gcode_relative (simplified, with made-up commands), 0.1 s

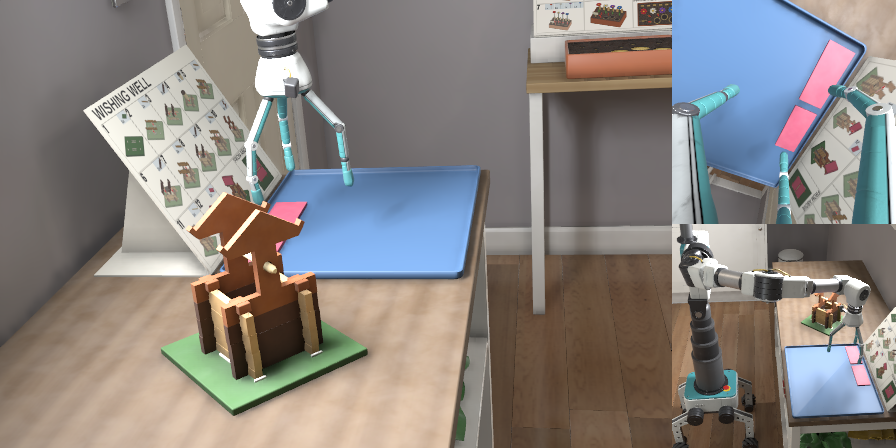R 665 -378 897, -3 -2 -100, 99 -12 -3, 148, tips 0 -81 200, 69 40 199, -69 40 200. Base. Camera 315 948 1383, 20 -90 -38, -98 -18 -10

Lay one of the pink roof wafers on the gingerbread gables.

G91 G1 X3.3 Y-12.7 Z-10.8 A0.1 B0.9 C1.2 S148.2
